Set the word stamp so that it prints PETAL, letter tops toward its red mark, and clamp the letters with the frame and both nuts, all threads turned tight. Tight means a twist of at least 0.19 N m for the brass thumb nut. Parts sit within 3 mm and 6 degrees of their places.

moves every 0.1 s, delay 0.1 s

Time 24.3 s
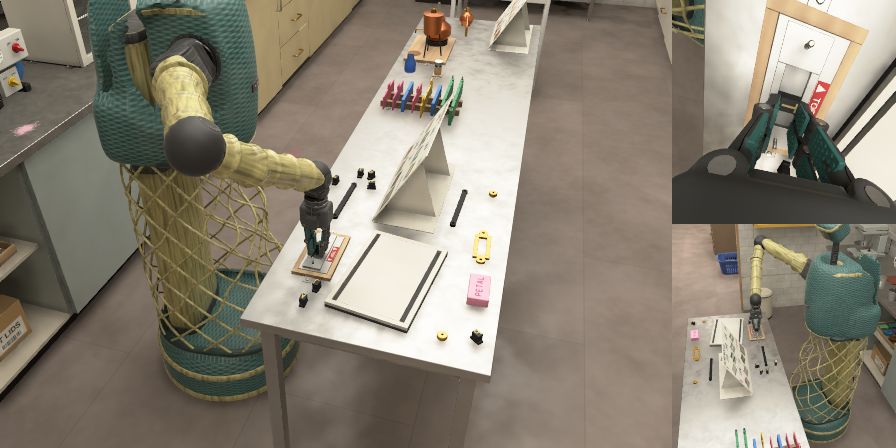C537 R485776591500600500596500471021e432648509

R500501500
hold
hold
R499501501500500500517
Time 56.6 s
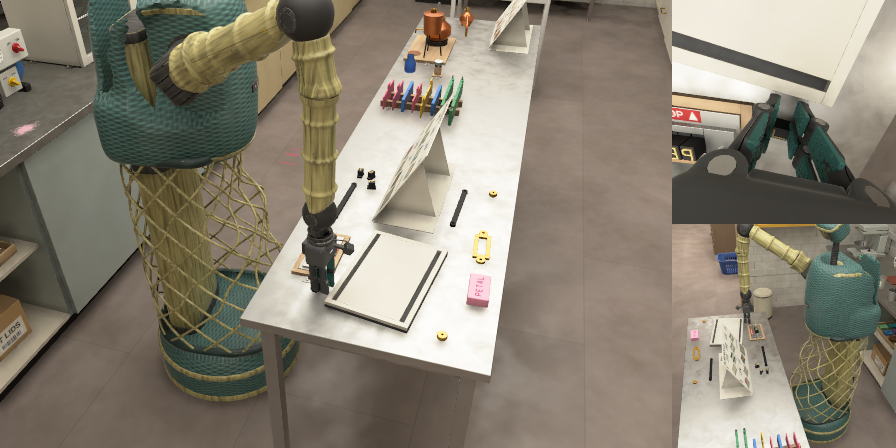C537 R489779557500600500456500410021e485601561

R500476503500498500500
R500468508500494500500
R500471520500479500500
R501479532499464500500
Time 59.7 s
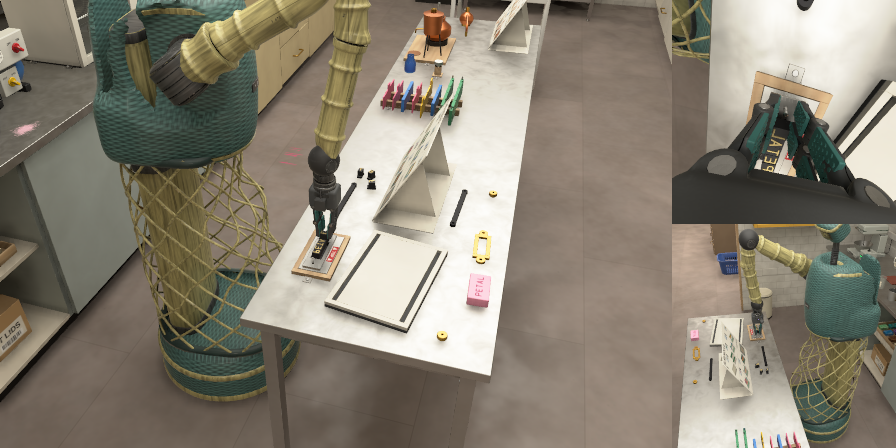C537 R490773608500600500595500470021e509598626

R499502496
R500503498
R500504500
R500505501
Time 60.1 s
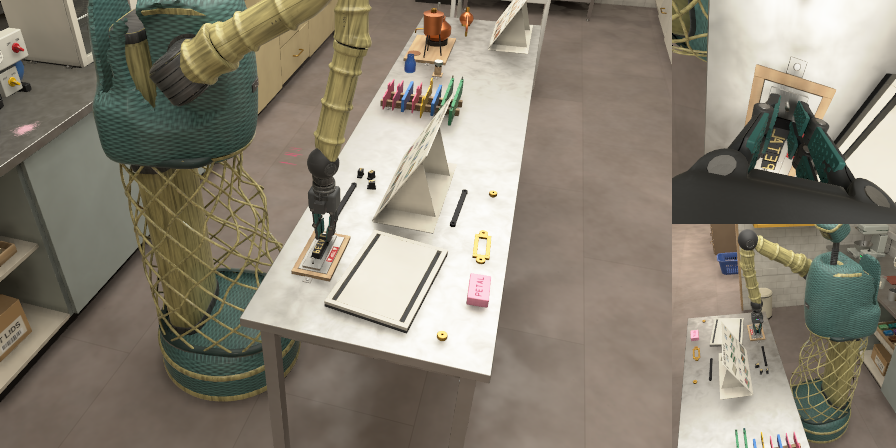C537 R490774606500600500595500470021e509599624

R500504500
R500503500
R500502500
hold
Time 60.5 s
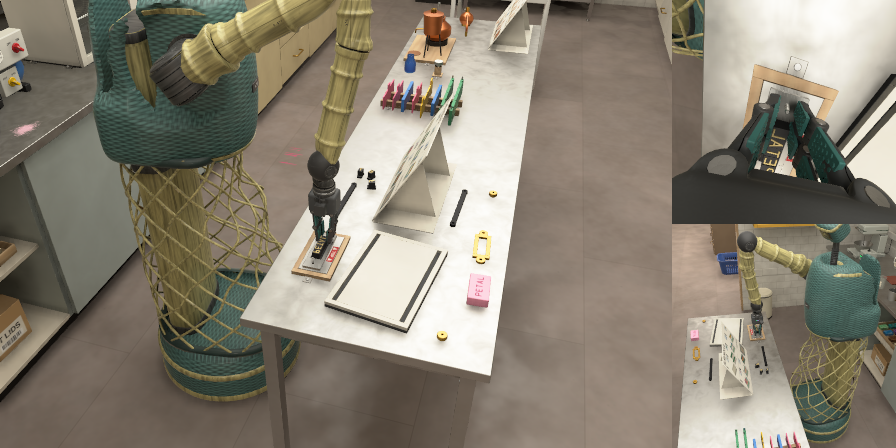C537 R490776606500600500595500470021e511601625

hold
R500500500
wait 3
R500500500500500500517
hold
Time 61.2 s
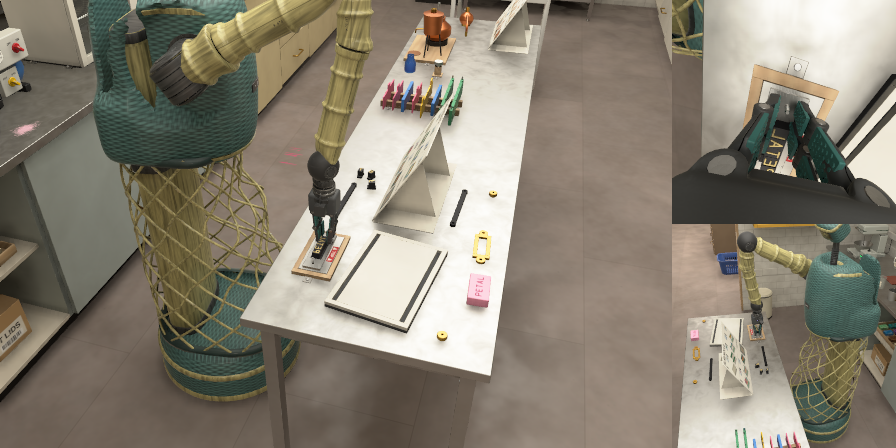C537 R490776606500600500595500470021e511601625

hold
hold
R500498501
R500494501
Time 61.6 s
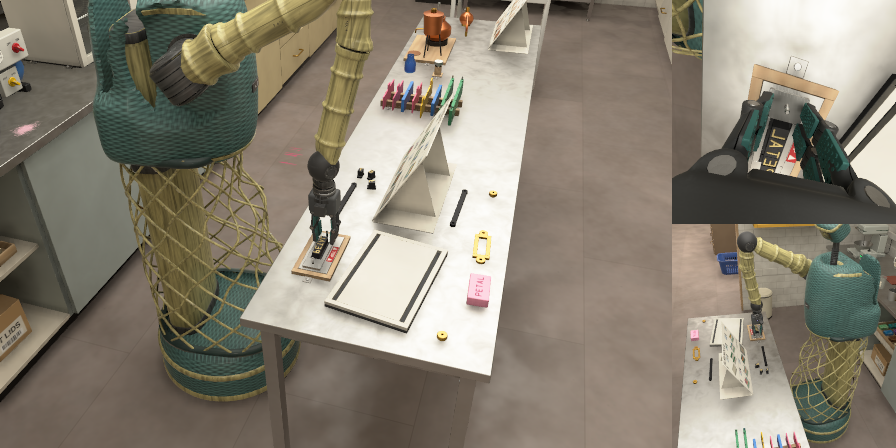C537 R490776606500600500595500470038e511601625

R501488500
R507479498
R517472495
R533470491
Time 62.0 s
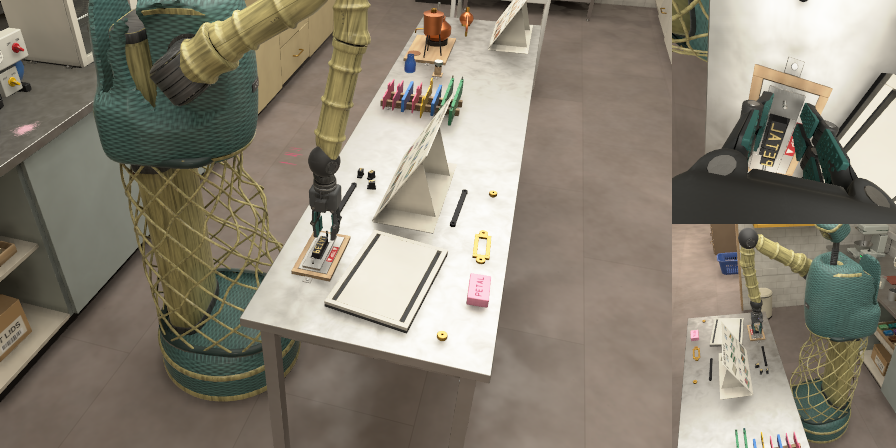C537 R492769606500600500595500470038e503590618

R546473488500500500525
R555475486500499500500
R558478485
R559480485500499499500
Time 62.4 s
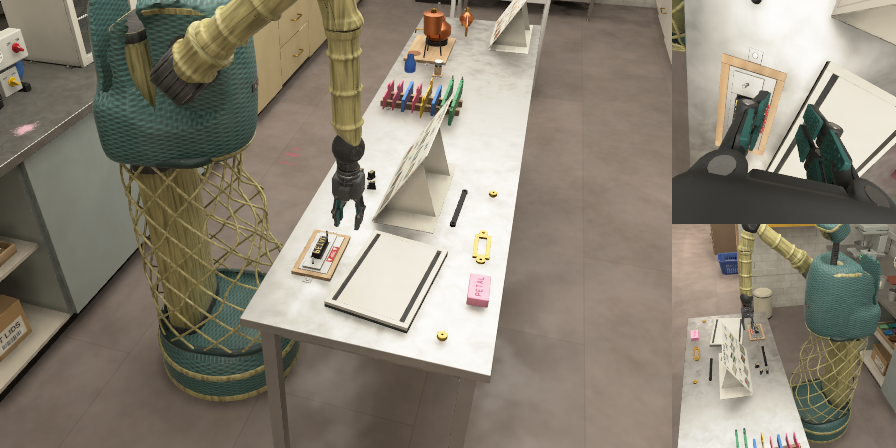C537 R513757601500600500596500471063e489582592

R560484485
R560490485500499500500
R561496485
R561504488499499499500
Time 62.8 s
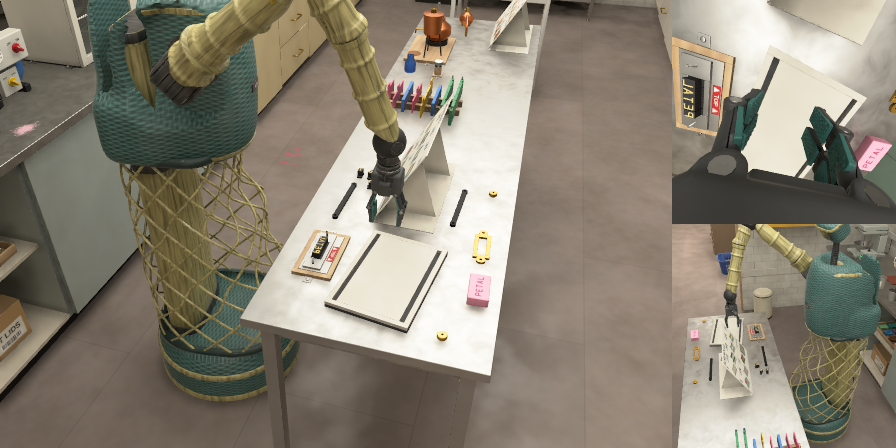C537 R536752595499600500596501472063e485586578

R561511493
R561515501500499499500
R561517507500499499500
R560517513500499499500
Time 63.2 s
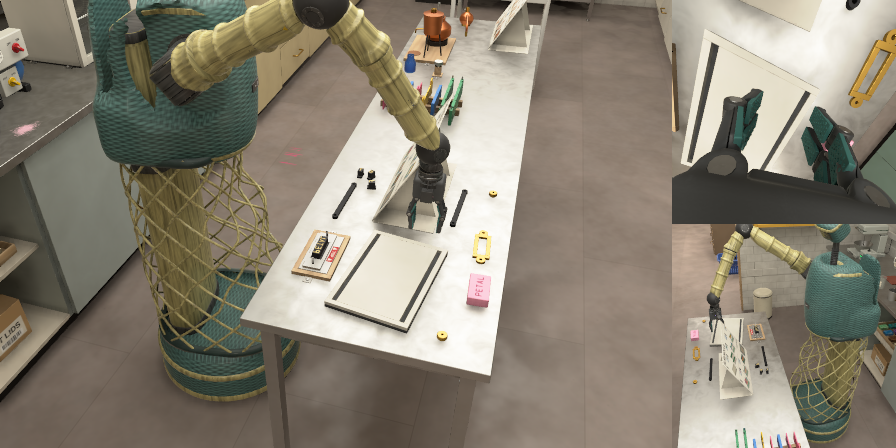C537 R563755592499600500596501473063e494601574

R559515518
R557514521499499498500
R553514521
R545515519500499499500
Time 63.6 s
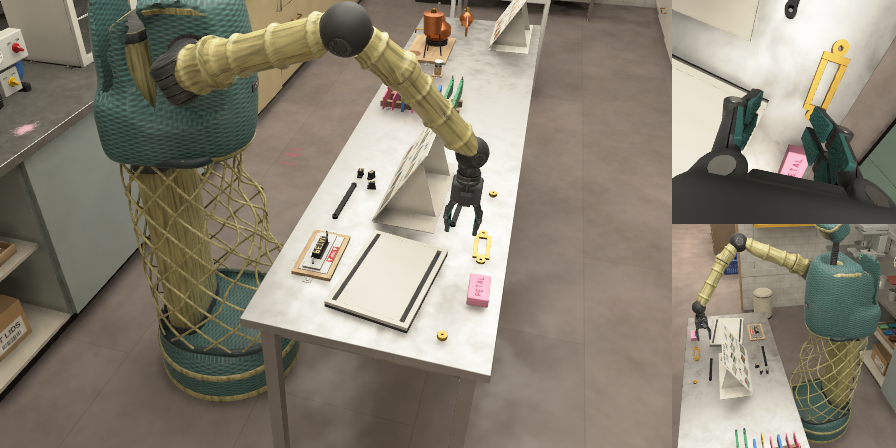C537 R592763599499600500597501475063e510622583

R534515516500499499500
R520514510
R509510507
R503505504
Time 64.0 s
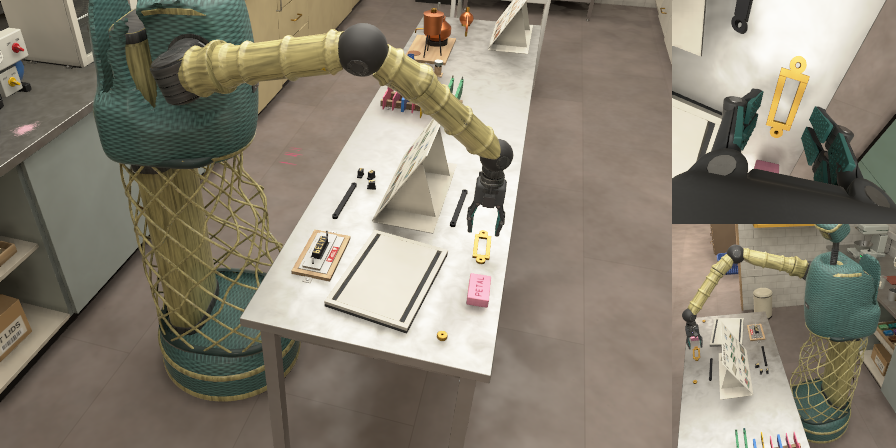C537 R605769604499600500597501476063e515632588

hold
hold
hold
hold
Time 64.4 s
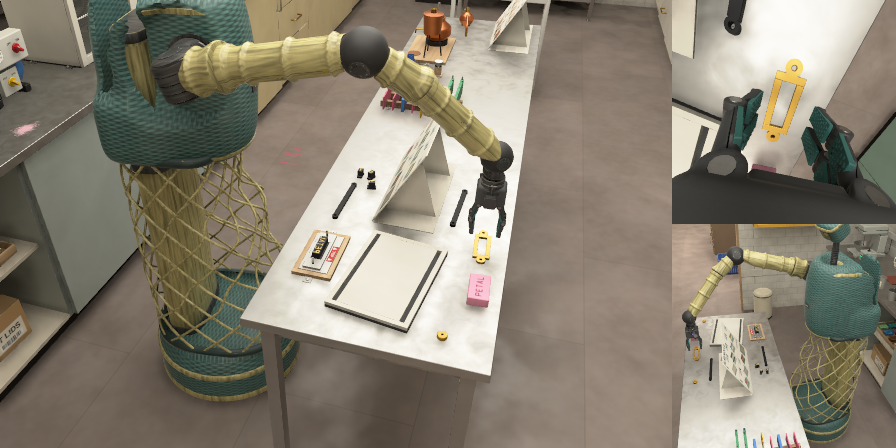C537 R605769605500600500597500476063e516633589

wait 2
R499503499
R499507499
R499514498
R499519497
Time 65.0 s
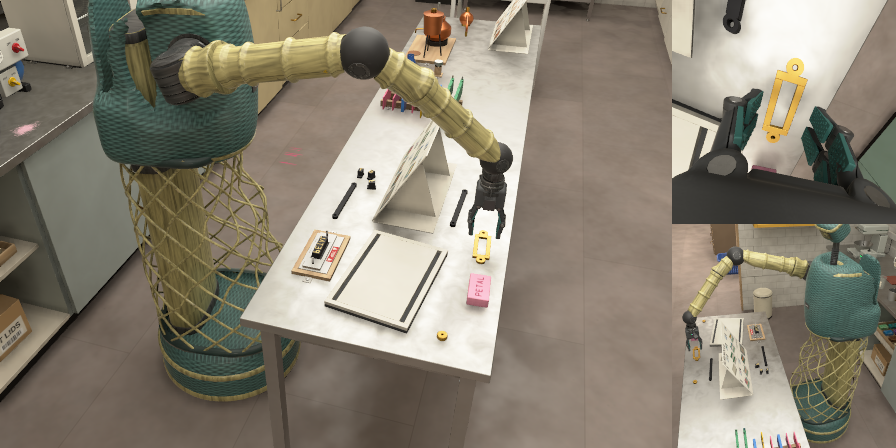C537 R605771604500600500597500476063e516634589

R498522497
R499521498
R499516499
R500509500500500499474
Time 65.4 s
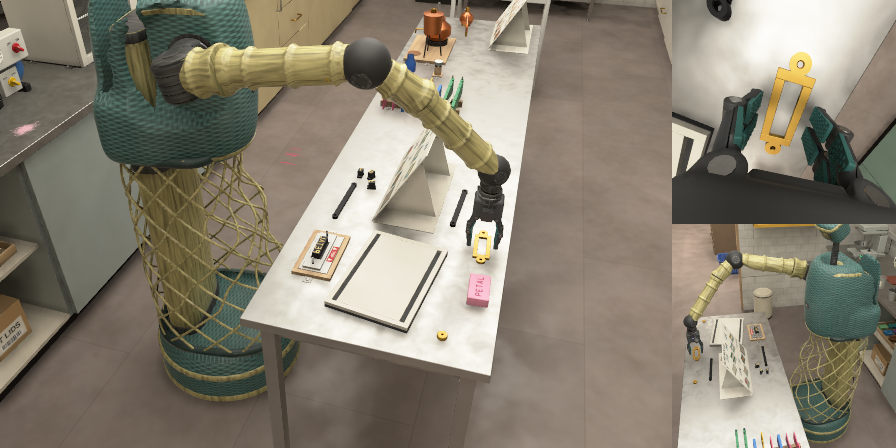C537 R604781603500600500597500476063e518641589

hold
R499499500500500500500
hold
hold
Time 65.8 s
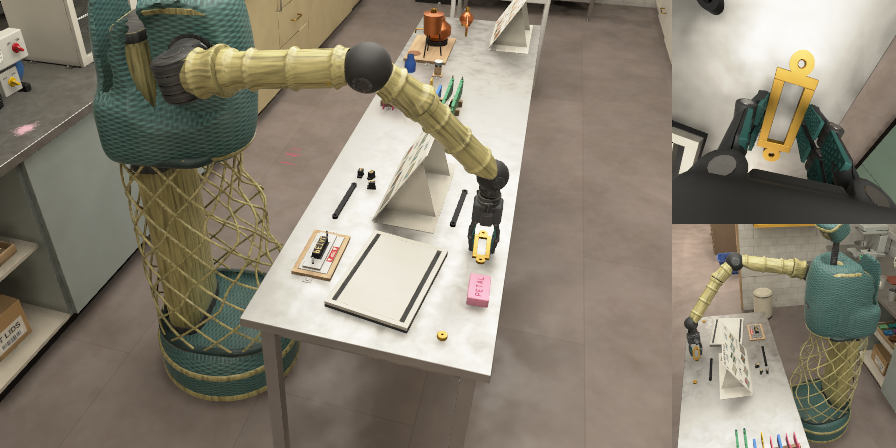C537 R604782603500600500597500476048e518642589

R500498501
hold
hold
hold
R500493500
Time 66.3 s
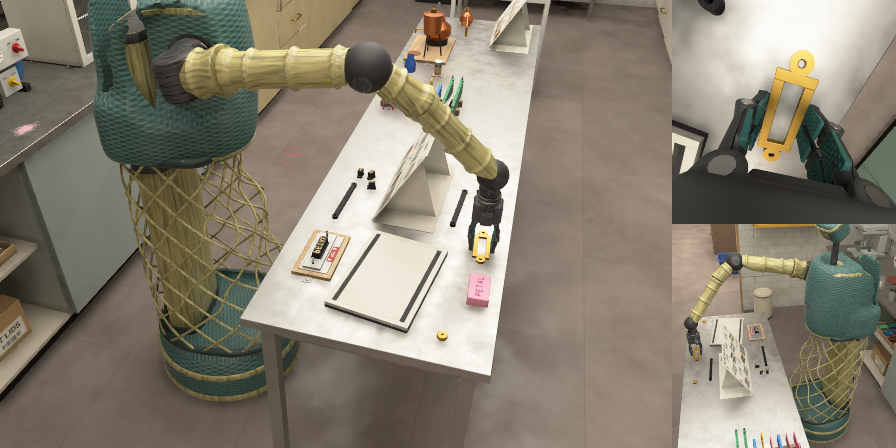C537 R604782603500600500597500476048e518642589

R499485500
R496474499
R489464497e488468490
R476457491e481457483
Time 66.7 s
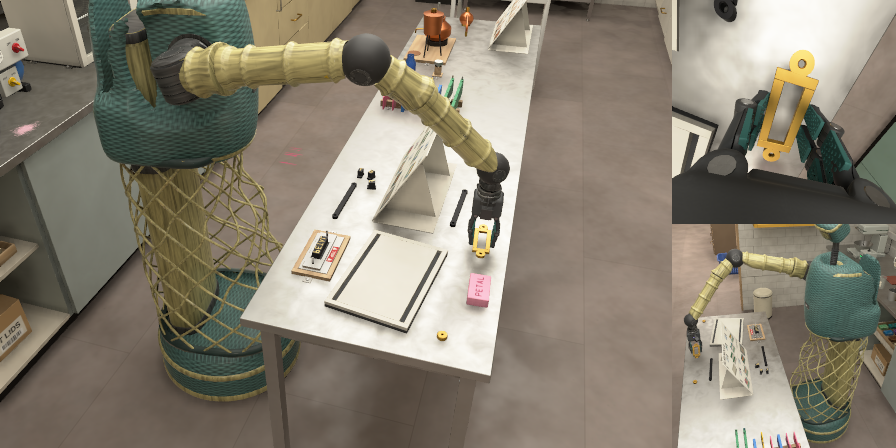C537 R603775603501600500597500476048e516637588

R462456485e473448479
R451459482500501501500e468447477
R446464481
R441476482500501501500
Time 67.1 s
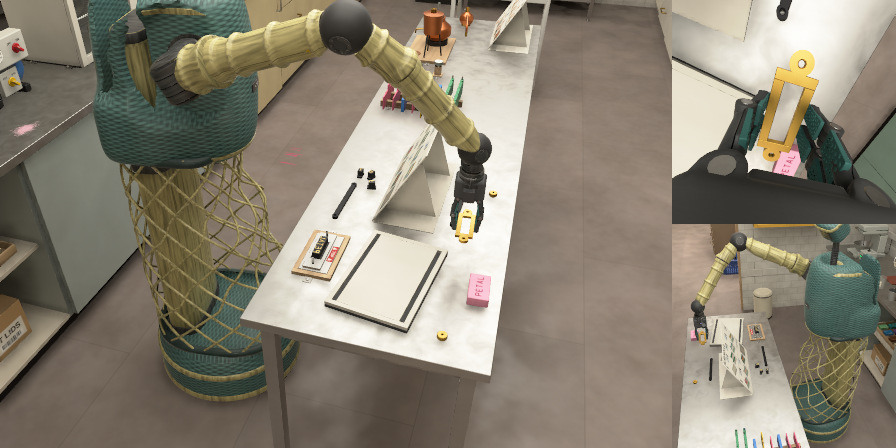C537 R586757596501600500597499475048e505615580

R436487485500501501500
R433497490
R432503495500501501500
R431506500500502501500
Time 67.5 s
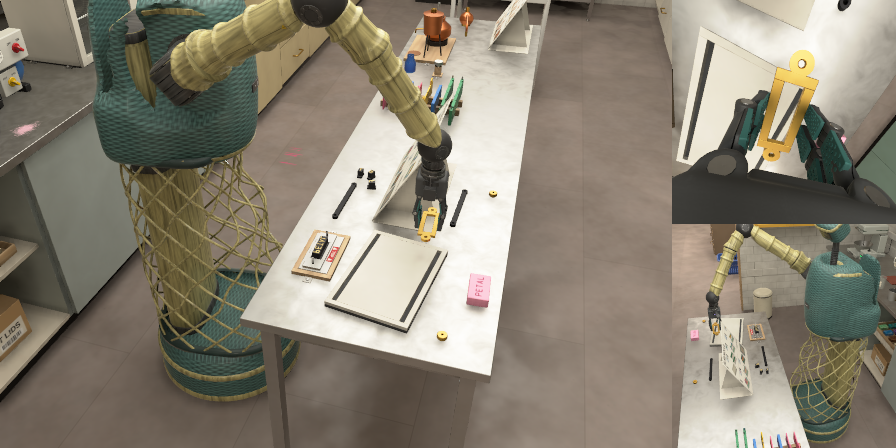C537 R558753590501600500597499474048e492598574

R432506502
R432507504500501502500
R433508505
R432509505500501501500
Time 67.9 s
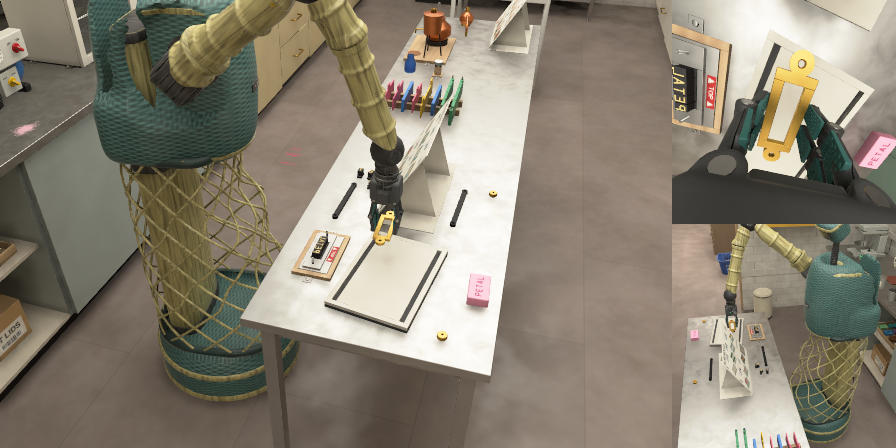C537 R528756591501600500596499472048e486587578

R432509506
R435510506500501501500
R438513506
R450517505
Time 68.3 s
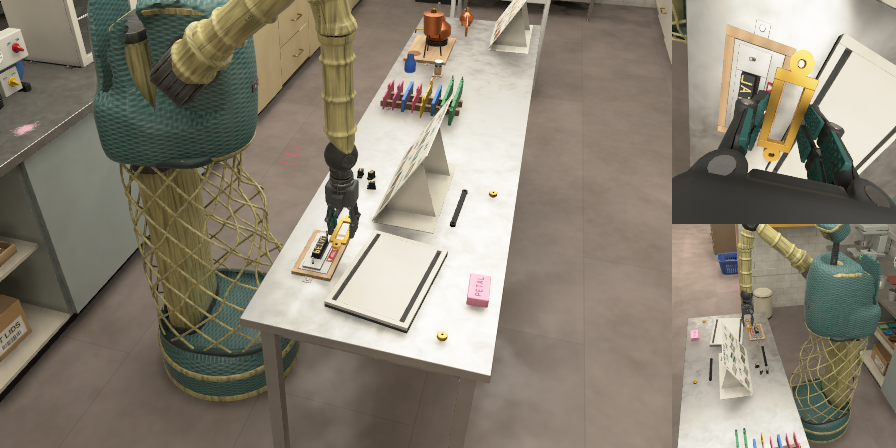C537 R496761593501600500595499470048e494583600

R464520504
R481518502
R493514501
R500507500
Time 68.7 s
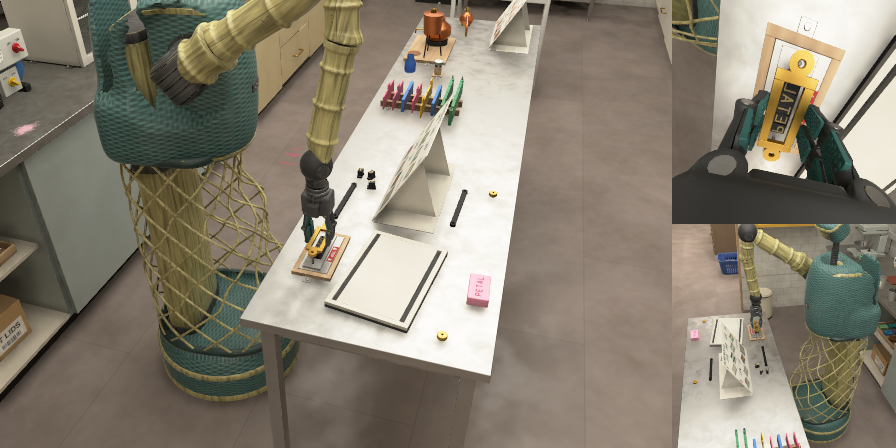C537 R486769594500600500596500470048e504594611

R500501500
hold
hold
hold
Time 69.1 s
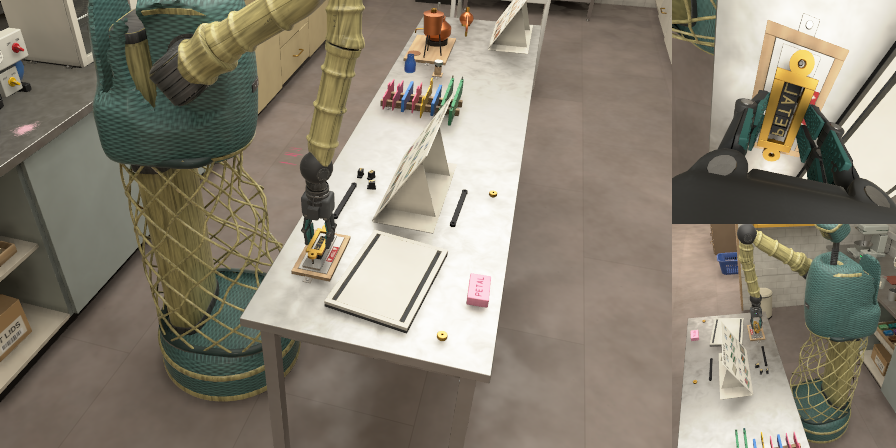C537 R486770594500600500596500470048e505594612

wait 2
R500500501
R500501501500501500500
R500502501
R500503501
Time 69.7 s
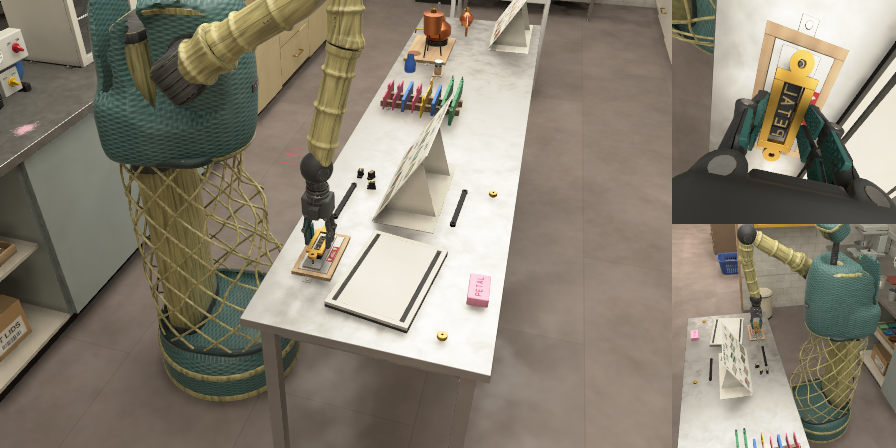C537 R486770594500600500595500470048e505595612

R500504500
R500505500
R500505501
R500504501
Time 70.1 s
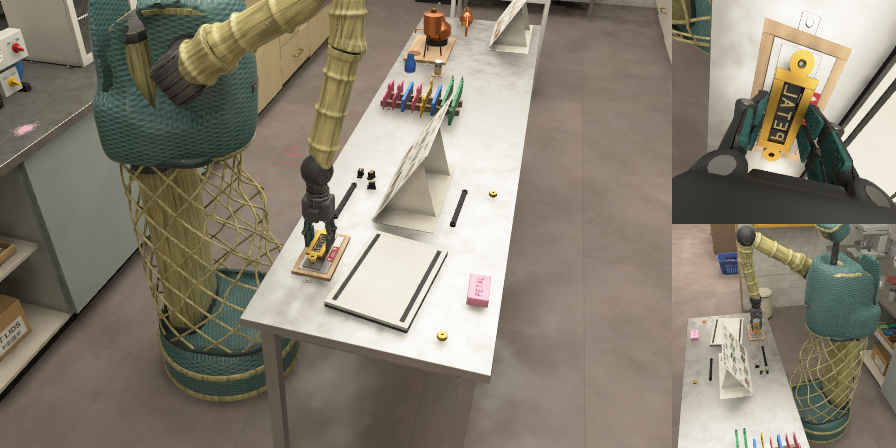C537 R486772594500600500595500470048e507597612

R499504500
R499505500
R500505500
R500505500
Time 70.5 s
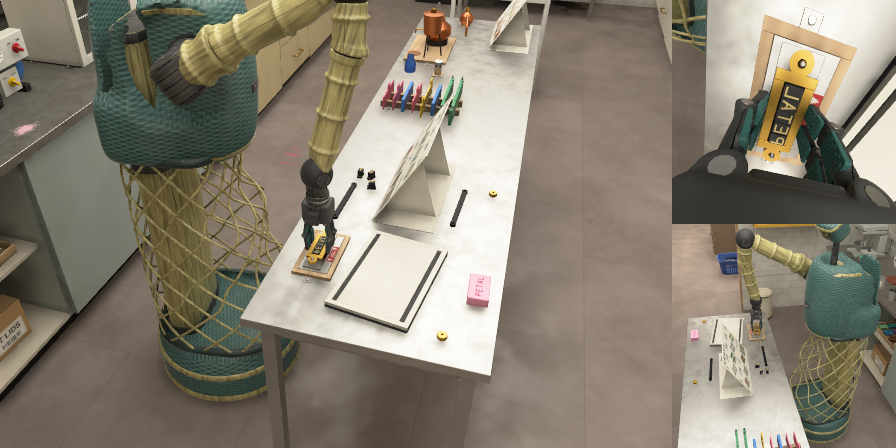C537 R486775594500600500595500470048e509600613

R500503501
R500501501
hold
hold
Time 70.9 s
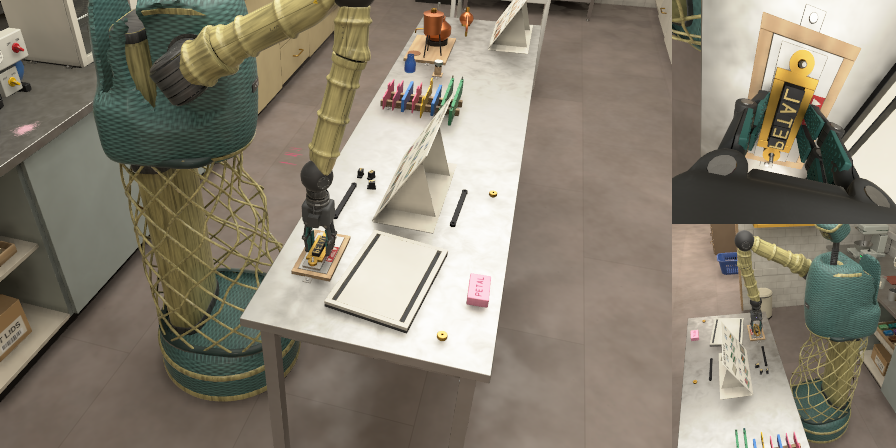C537 R486776594500600500595500470048e510602614

hold
R500501500500500500514
hold
hold
hold
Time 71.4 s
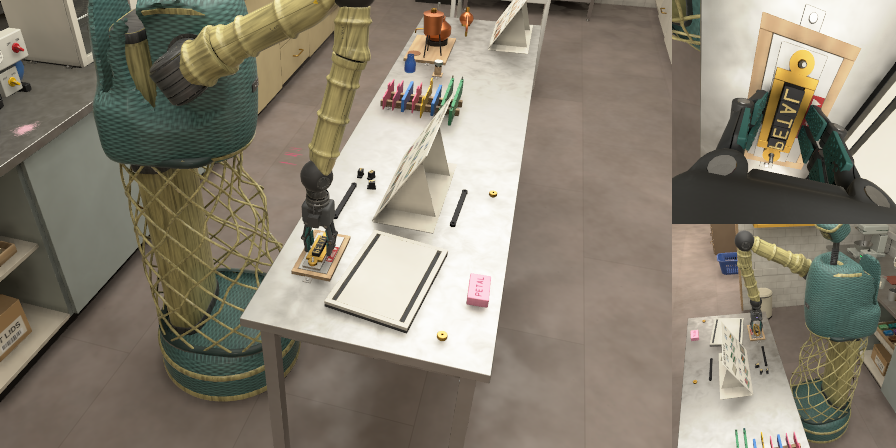C537 R486777594500600500595500470062e510603614

hold
R499495500
R500489500
R505480496
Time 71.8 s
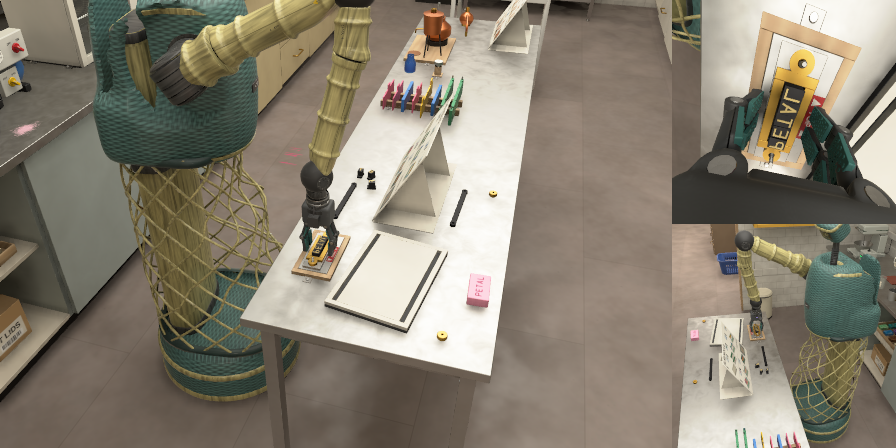C537 R486776594500600500595500470062e510602614

R511472490500502500500
R521476479500508500500
R531486469500515500500
R539493461501520500478
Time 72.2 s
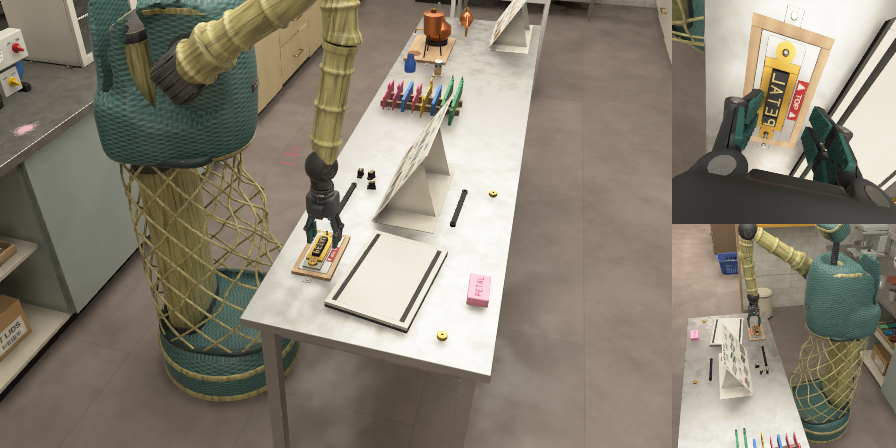C537 R491766590501600500593499464062e499589602

R544497457501523500500
R546499455500525500500
R547499455499526500500e480515454
R547499455499526500500e486518463
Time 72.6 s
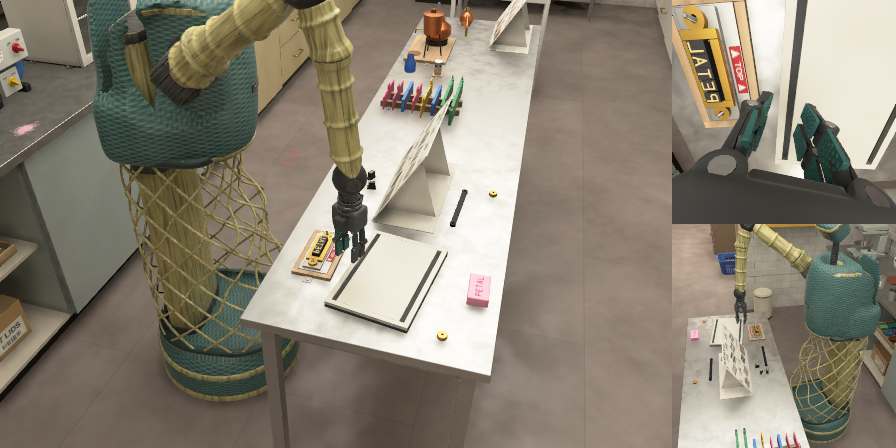C537 R512765569500600501573501432040e481591566

R547499454500525499500e493519473
R547499454500525499500e499520480
R548500454499526500500e505523485
R547501455499526500500e509524489
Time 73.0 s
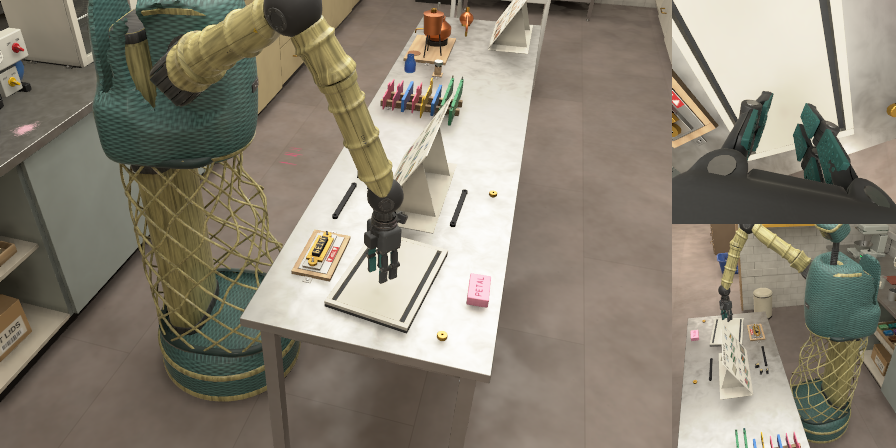C537 R531764551500600501546501411040e479598557

R547501454499526499500e512527492
R547502454499525499500e515529495
R546505456500525499500e517533497
R542507461499520499500e518535498
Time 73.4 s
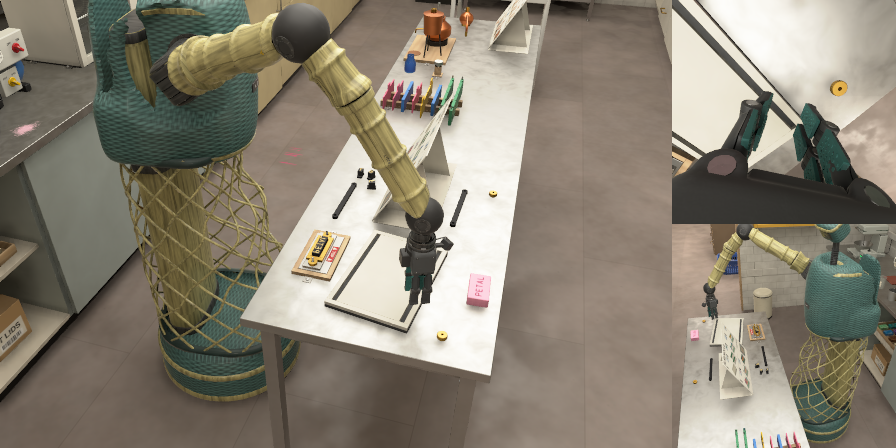C537 R551765531499600501508501400040e484610552

R534509467499512499500e515533498
R525510476499506499500e512529498
R515510487
R507508495
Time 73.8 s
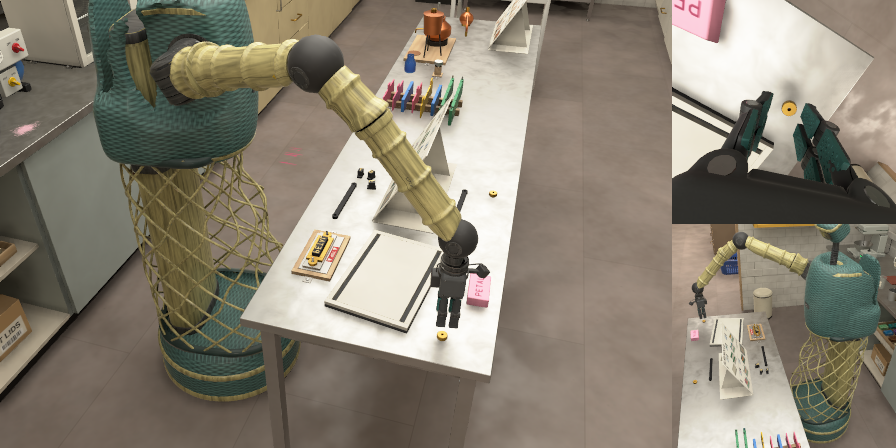C537 R567769515499600501486501401040e491627551

R502504500
hold
hold
R500499501
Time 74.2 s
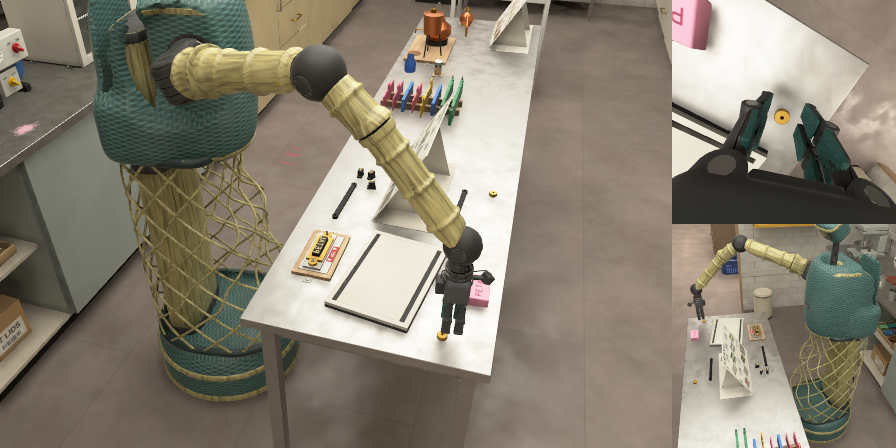C537 R568771514500600500486500401040e491628551

hold
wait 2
R500504500
R500509500
R499517499
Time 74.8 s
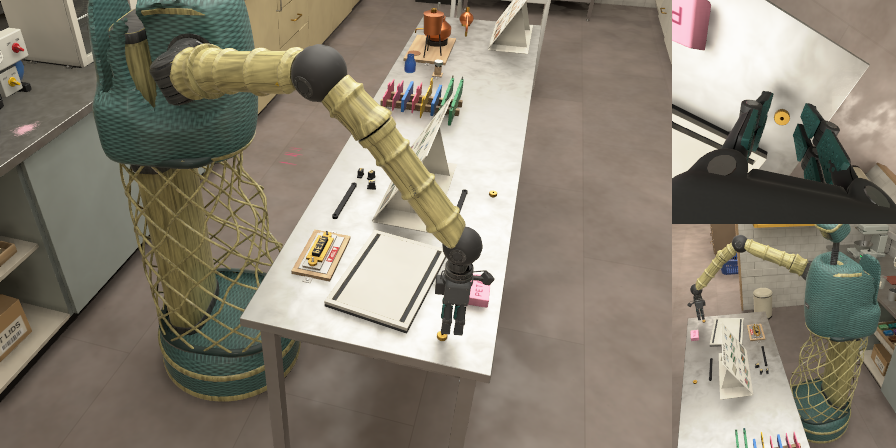C537 R568773514500600500486500401040e492630551

R500521499
R500519499
R500512500500500499475
hold
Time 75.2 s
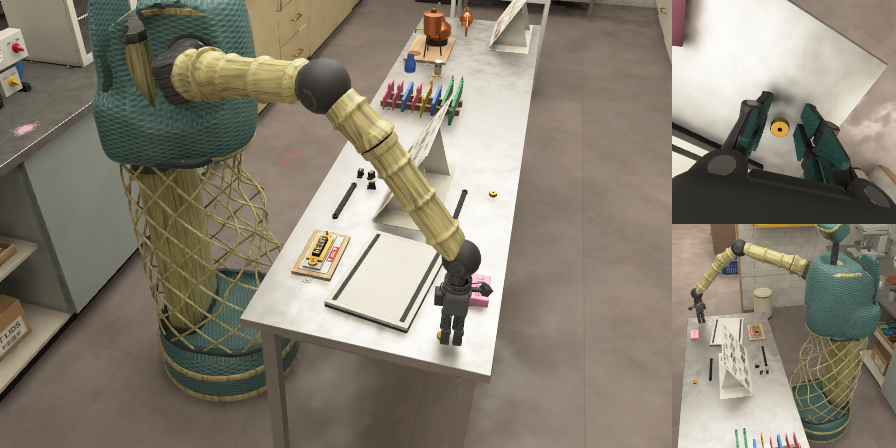C537 R568781514500600500486500401040e493636550

R499499501
hold
hold
hold
hold
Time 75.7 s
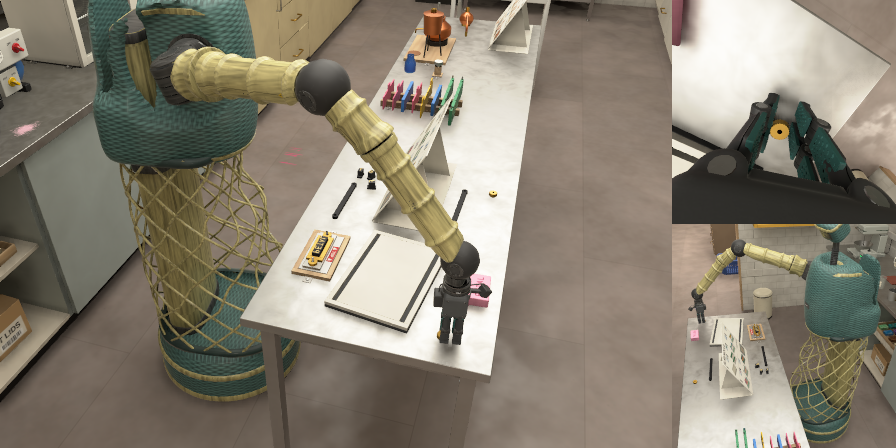C537 R568781514500600500486500401024e493636550

hold
R500493501
R499486501
R498474502
R495465504500501500500
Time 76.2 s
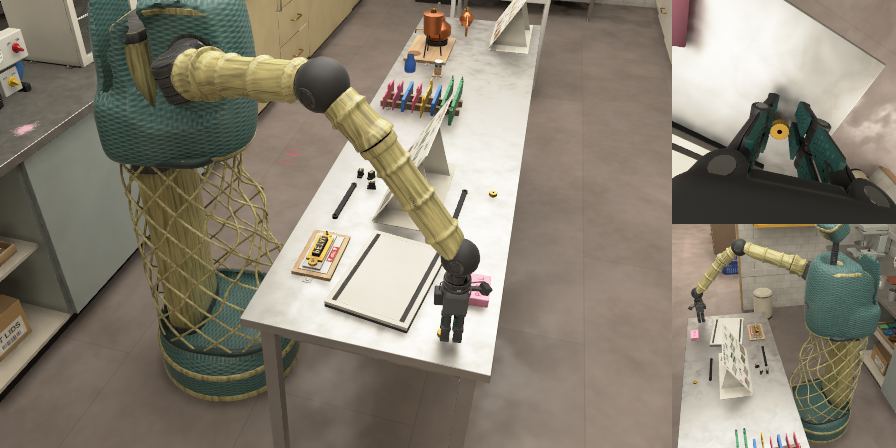C537 R568779514501600500486500401024e493634550

R481463515500508501500
R465468526500515501500
R454479535500519501500
R449490538500521501500
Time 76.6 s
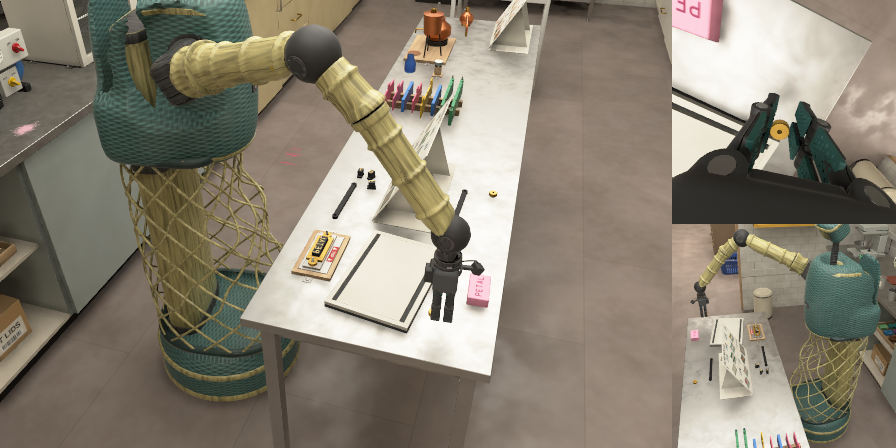C537 R558763521501600500471500404024e487611555

R447497538501522501500
R447500539501523501500
R447501539501523501500
R446500539501522501500
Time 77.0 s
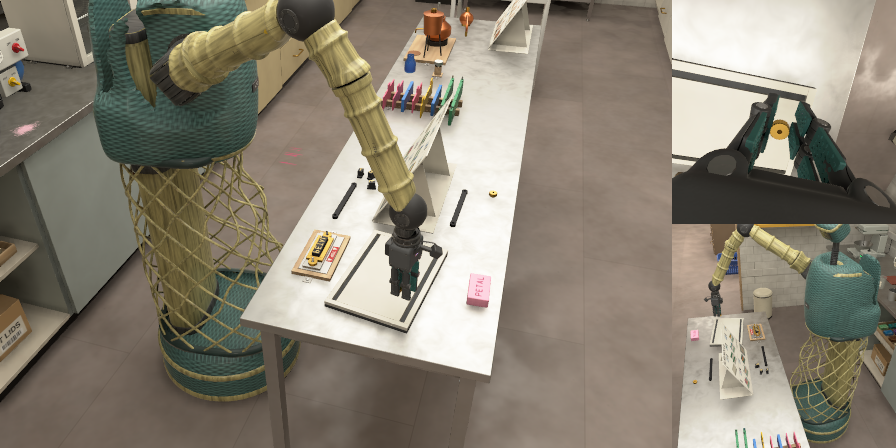C537 R537762536501600500445500417024e485599563

R447499539500522501500
R446500538500522501500
R446501539501522501500
R447501538501522500500
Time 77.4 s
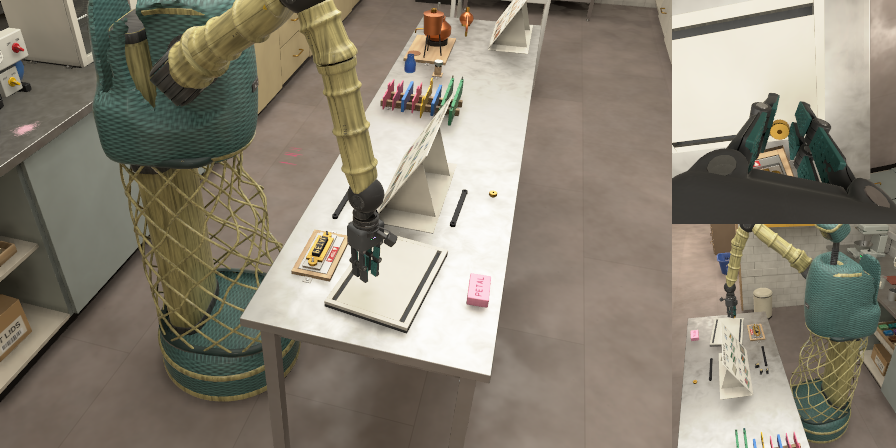C537 R511762554501600499418500443024e484588574

R449501537501521500500
R451502536501518501500
R459506530501511501500
R470510523
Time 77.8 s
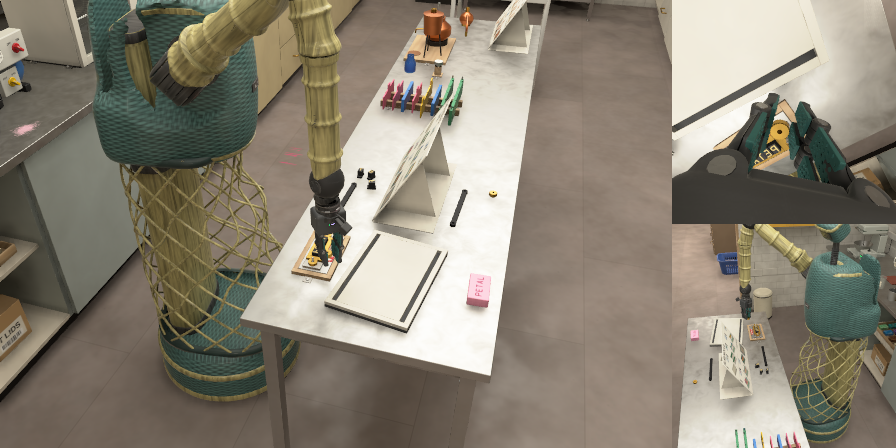C537 R489763570501600500405500469024e482585574

R483513512
R494512504
R499507501
R501502500
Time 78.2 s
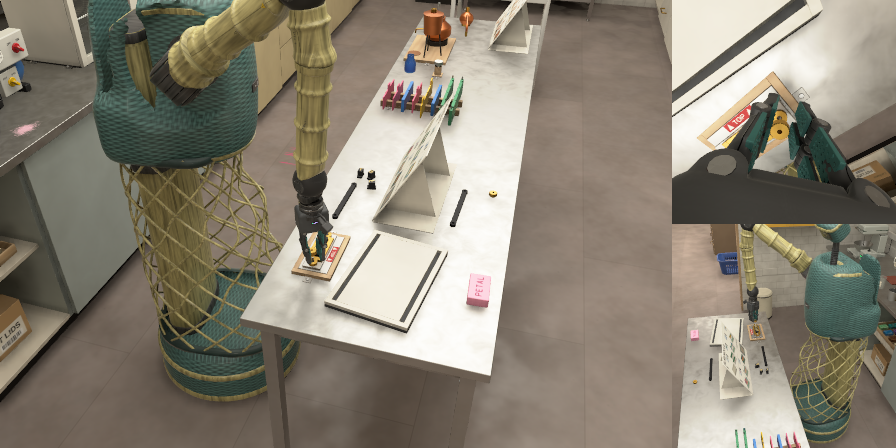C537 R482768575500600500404500470024e484589571

hold
hold
hold
hold
hold
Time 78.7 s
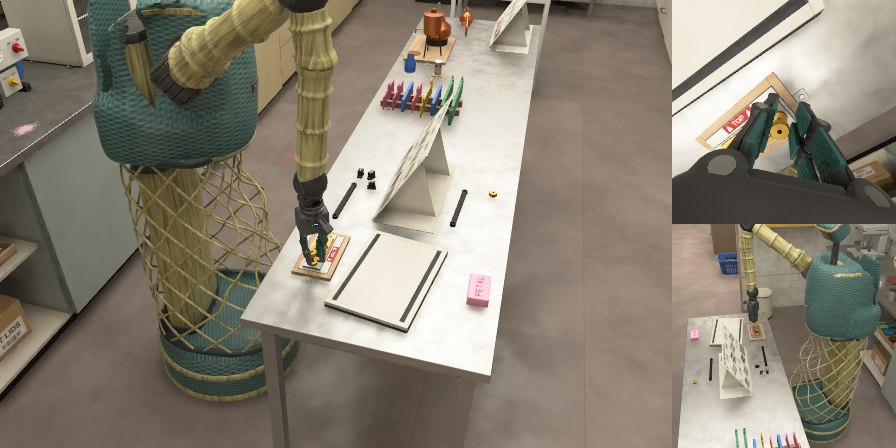C537 R483768574500600500405500470024e484590571

R500501501
R500503502
R500504502
R500505501
